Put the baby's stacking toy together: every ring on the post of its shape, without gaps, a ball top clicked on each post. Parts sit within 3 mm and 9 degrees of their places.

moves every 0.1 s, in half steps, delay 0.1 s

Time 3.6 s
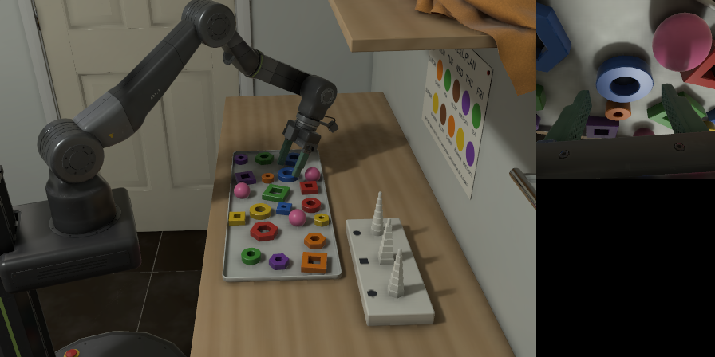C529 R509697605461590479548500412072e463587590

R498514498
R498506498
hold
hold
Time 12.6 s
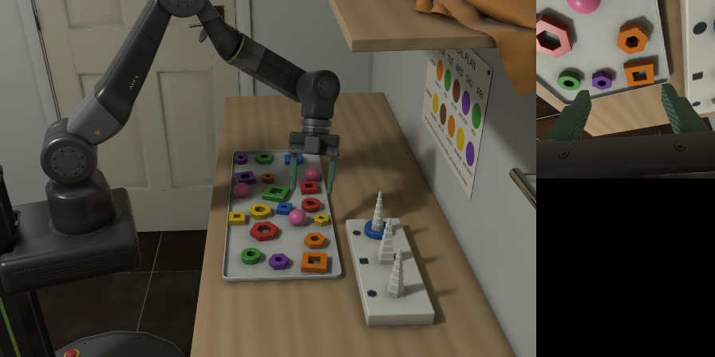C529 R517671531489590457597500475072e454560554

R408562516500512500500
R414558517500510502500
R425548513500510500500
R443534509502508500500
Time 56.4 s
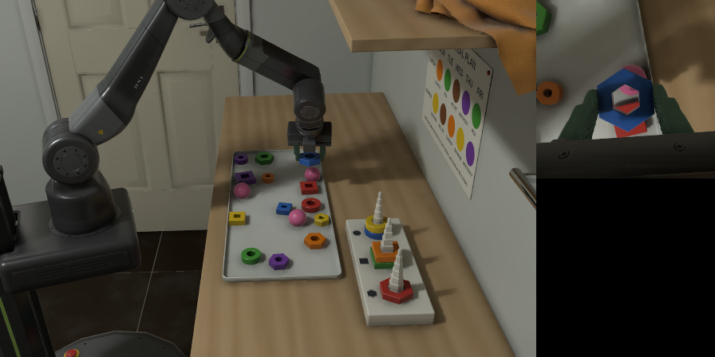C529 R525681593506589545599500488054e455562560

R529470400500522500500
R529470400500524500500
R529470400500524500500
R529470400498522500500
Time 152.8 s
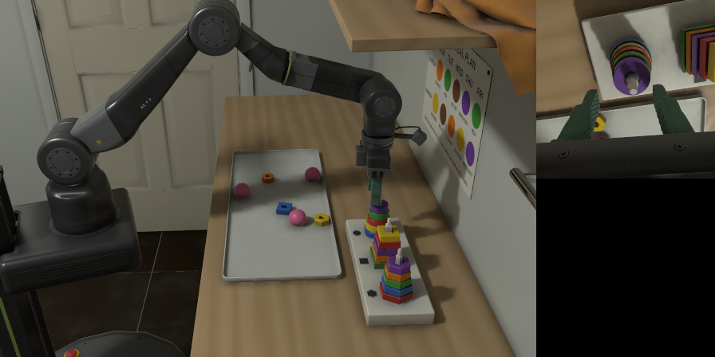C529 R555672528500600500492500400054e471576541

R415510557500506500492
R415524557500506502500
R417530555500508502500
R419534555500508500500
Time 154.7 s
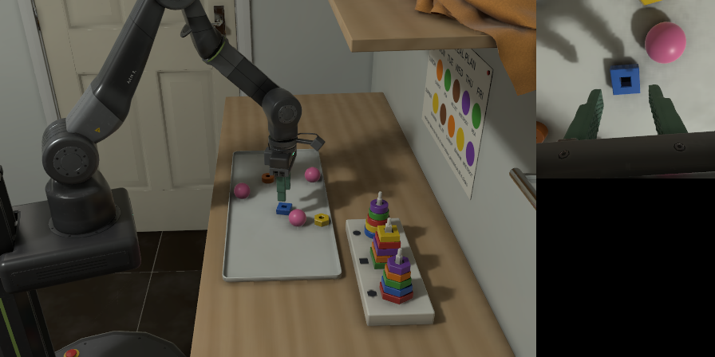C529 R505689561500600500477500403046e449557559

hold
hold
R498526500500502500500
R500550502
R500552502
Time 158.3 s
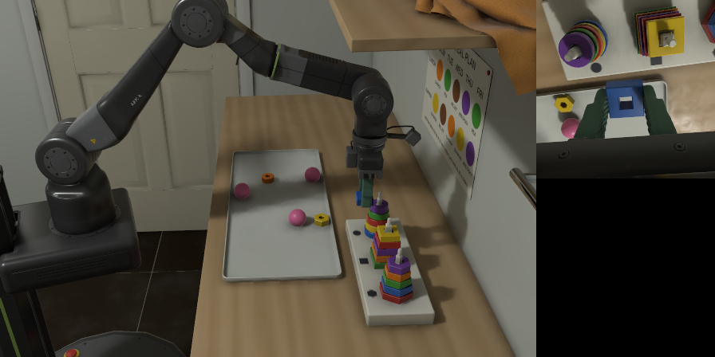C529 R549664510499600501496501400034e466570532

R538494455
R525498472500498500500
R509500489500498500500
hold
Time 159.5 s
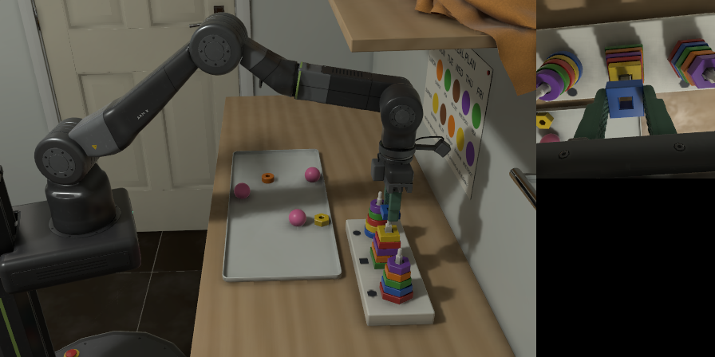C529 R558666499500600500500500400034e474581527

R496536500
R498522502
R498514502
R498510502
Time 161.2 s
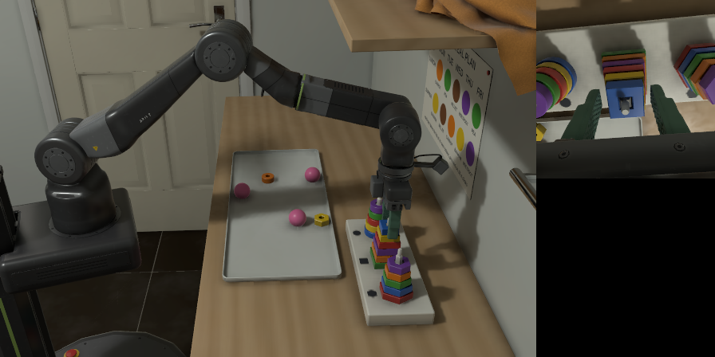C529 R558675499499600500500500400050e476584526

R496496502
hold
hold
R498476502
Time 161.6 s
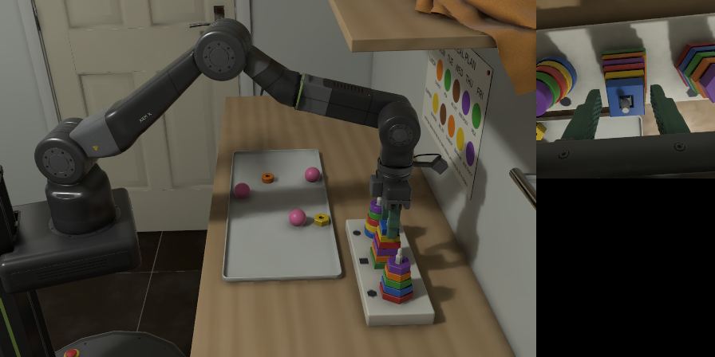C529 R558674499500600500500500400050e476583526

R495452506
R482440524500498498500
R468444547500494500500
R454468570498488500500
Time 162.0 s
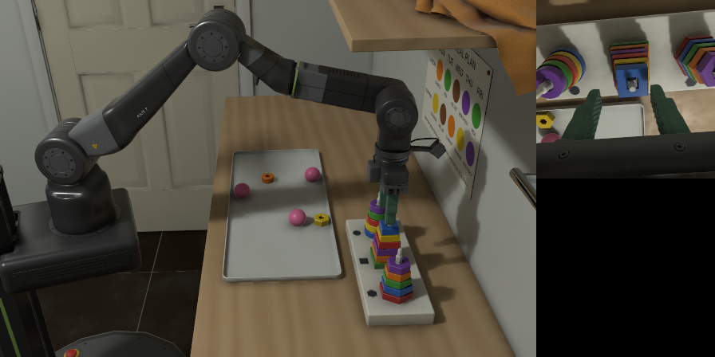C529 R556665502500600500501500400050e472579528

R442496585500482500492
R438516591500478500500
R440524589500478500500
R442534585500478500500
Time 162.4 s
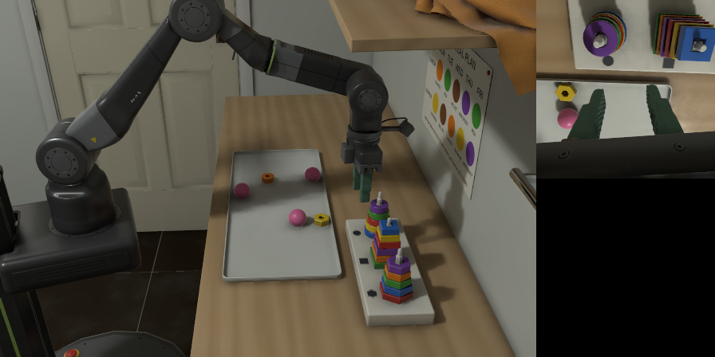C529 R544665520500600500515500401042e463567536

R445542581500476500500
R445552577500476500500
R449560574500478500500
R459564561502480500500
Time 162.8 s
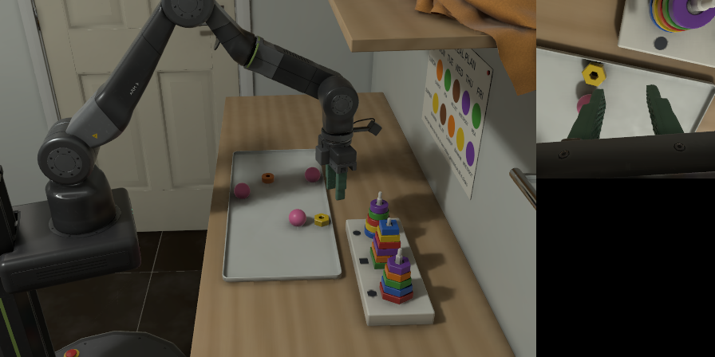C529 R533676537500600499532499405042e458562545

R468564547502482500500
R477552530500486500500
R486534517500490500500
R493514505
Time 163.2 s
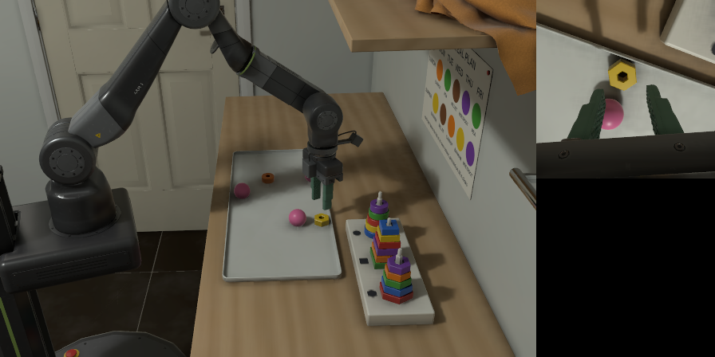C529 R527687546500600500542500409042e460565551

hold
hold
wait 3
R500500500
hold
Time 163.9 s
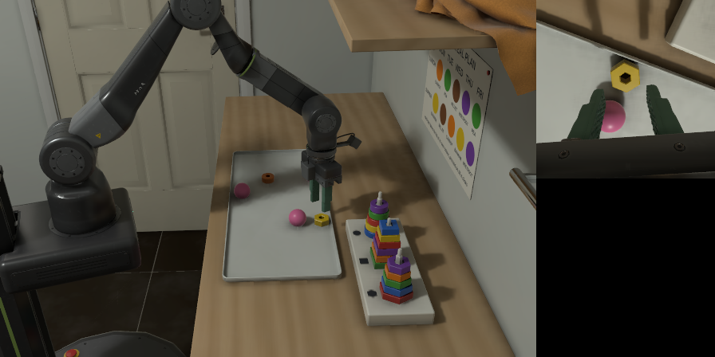C529 R527689547500600500544500410042e460565552

hold
hold
R498524500
R498548500500502500500
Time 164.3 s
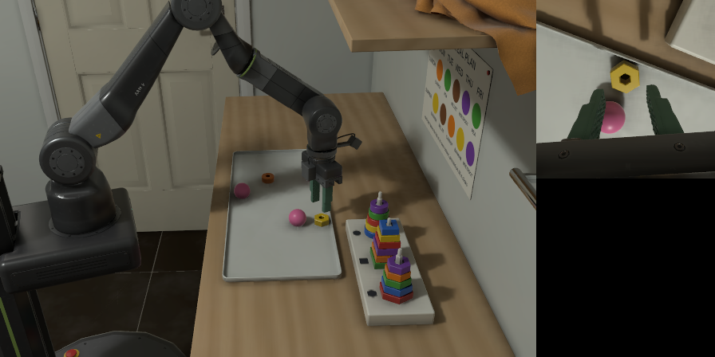C529 R527690547500600500544500410042e461566552

R498552500
R498538500
R498524500
R498516500
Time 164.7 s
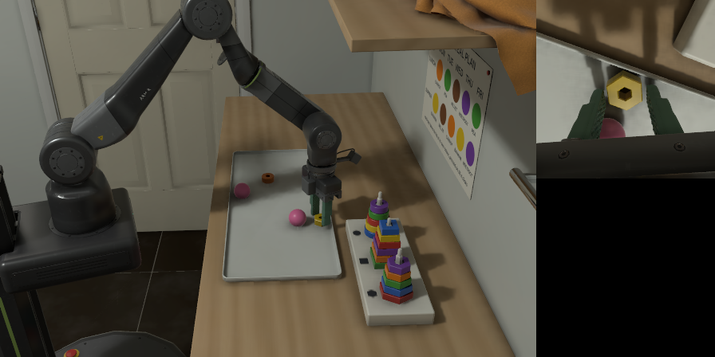C529 R527700547500600500543500410042e466571552

hold
hold
R498498500500500500479
hold
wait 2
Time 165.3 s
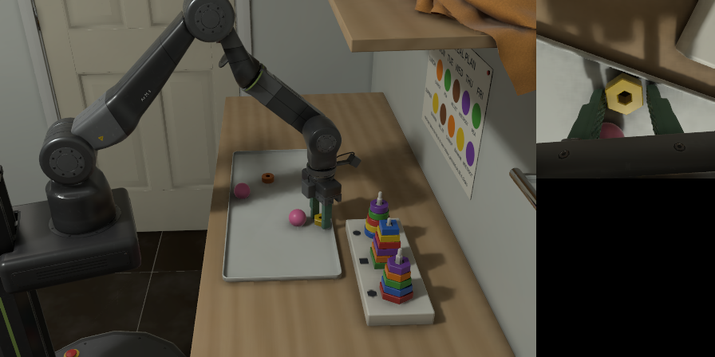C529 R527701547500600500543500410042e467572553

hold
hold
hold
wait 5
R500478496
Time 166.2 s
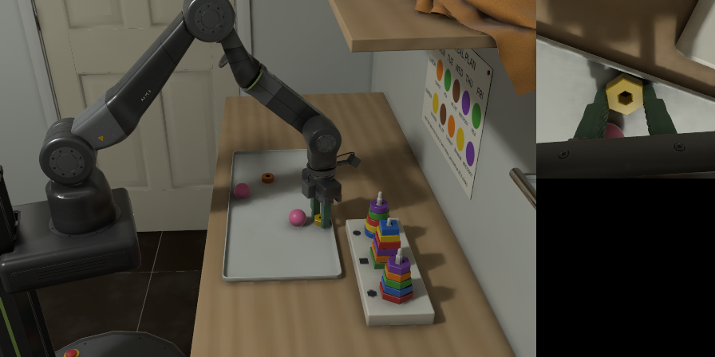C529 R527701547500600500543500410034e467572553

R503456488
R511440465
R521436442
R529436426500498500500
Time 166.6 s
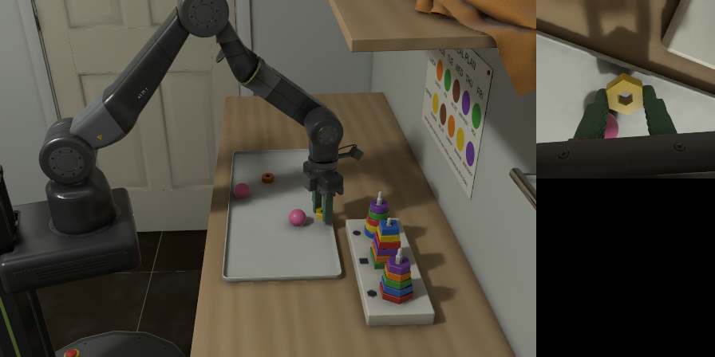C529 R528694543500600500543500410034e464568550

R531440422
R531444420500498500500
R531446420498496500500
R531448418
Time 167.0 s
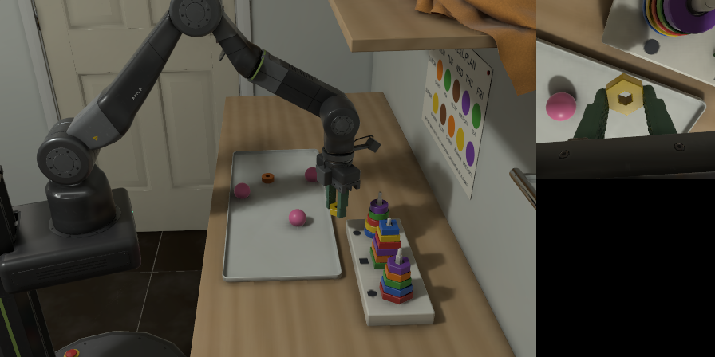C529 R535681527500600501544501410034e462566541

R531450418500498500500
R531454416500498500500
R534456415500496500500
R534458415
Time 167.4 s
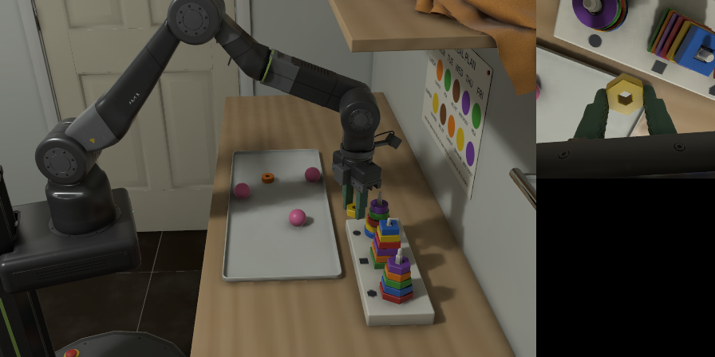C529 R542670509500600500546500411034e464568532

R534462413498498500500
R534468411498498500500
R534474411500498498500
R531486416500498498500
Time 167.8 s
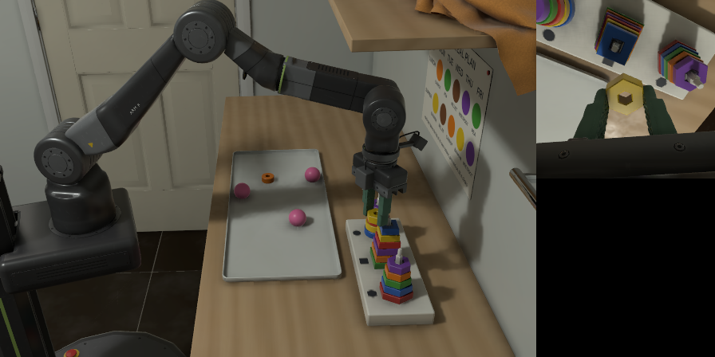C529 R550662490499600500548500412034e468575522

R528496428
R521506450498498500500
R511510469
R503506486
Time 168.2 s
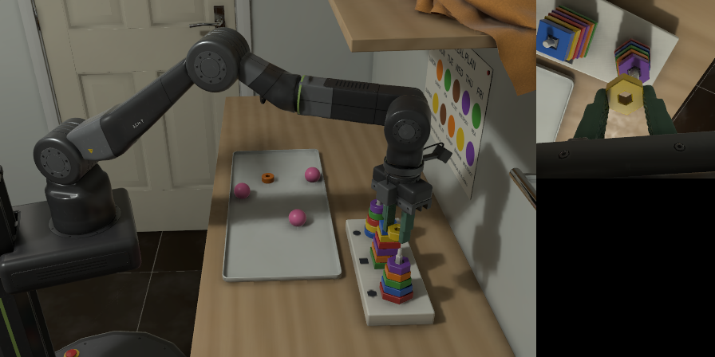C529 R556662474500600500549500413034e474585514

hold
hold
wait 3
R498498504
hold
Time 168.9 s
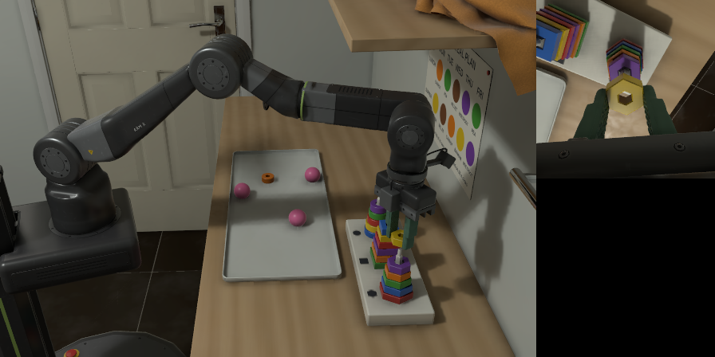C529 R557663472500600500550500413034e475587513

hold
hold
R496514502
R498530502
R498540502
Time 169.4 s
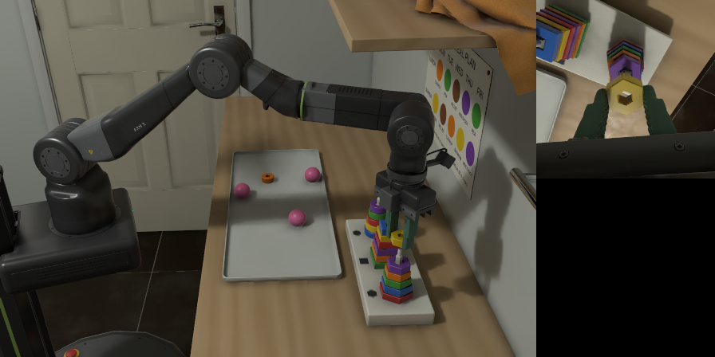C529 R557664472500600500550500413034e475587513

R498540502
R498530502
R496518502
R496510502
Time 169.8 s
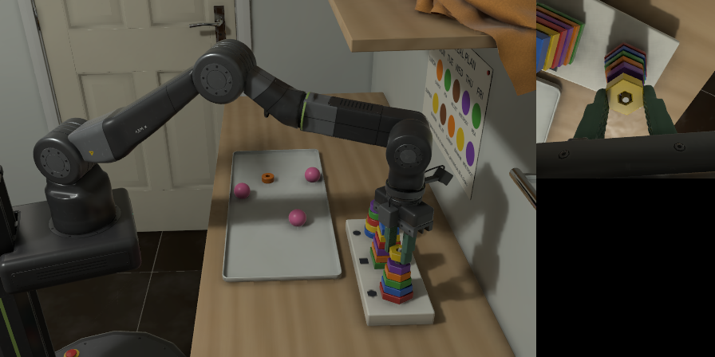C529 R557672472500600500550500413034e477590512

R498506502
R498504502
hold
hold
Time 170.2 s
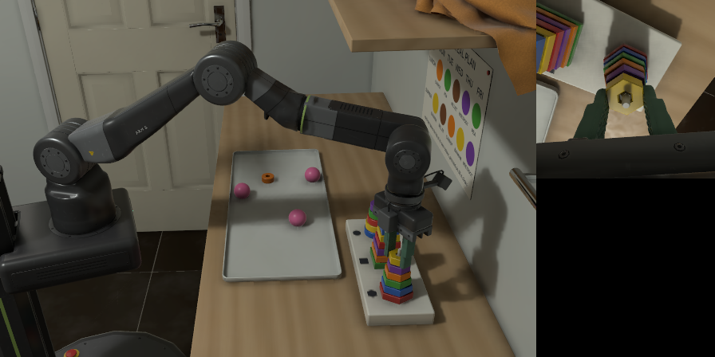C529 R557674472500600500550500413034e477590512

hold
R498498502500500500516
hold
hold
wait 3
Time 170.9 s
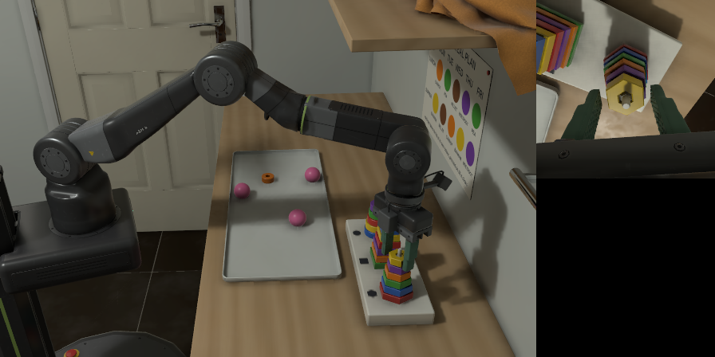C529 R557674472500600500550500413050e477590512

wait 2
R496472502
R493450509
R481436538
R466442569
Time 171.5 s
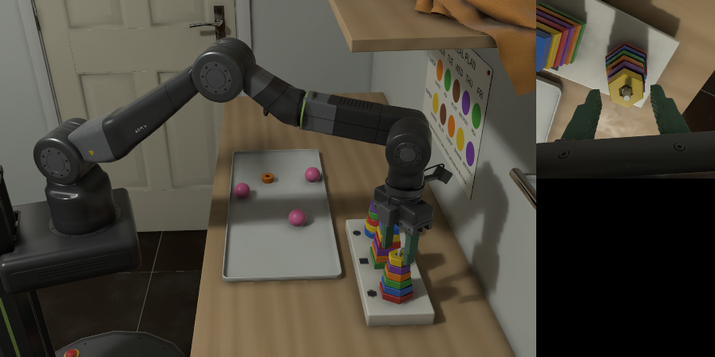C529 R557669473500600500550500413050e476588513

R454458590
R449482600500500500497
R449498602
R449506602
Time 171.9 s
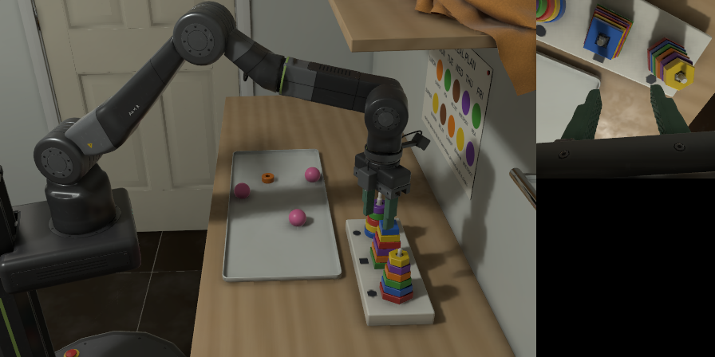C529 R548661491500600500550499413050e466572523

R449512602
R449514602
R449518602
R449520602
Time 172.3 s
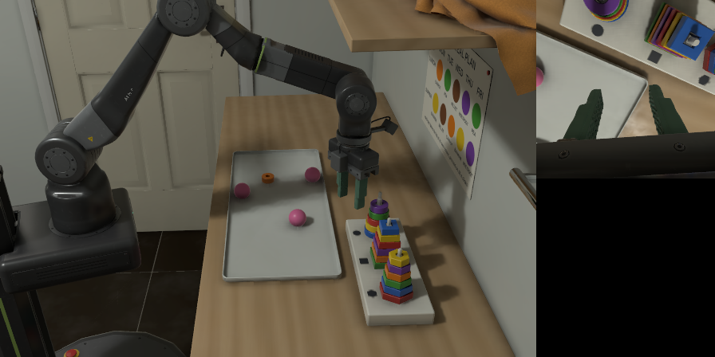C529 R538664513500600499550499413047e458562534

R449522600
R449522600
R449526600
R449526600
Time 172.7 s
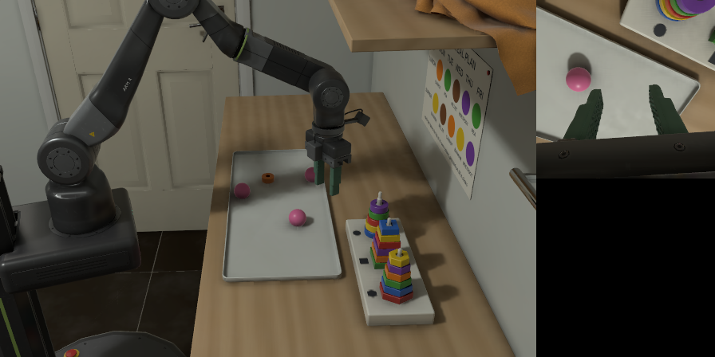C529 R527669534500600499550499413047e452557544

R451528598
R451528598
R451528598
R449528598
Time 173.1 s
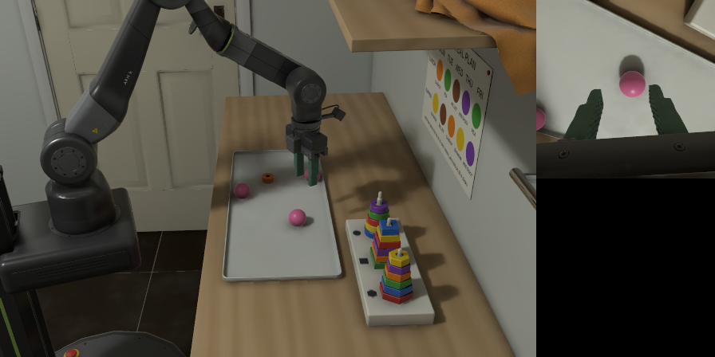C529 R517675556500600499550499413047e447555555

R451530596
R451530596
R451530598
R451530596
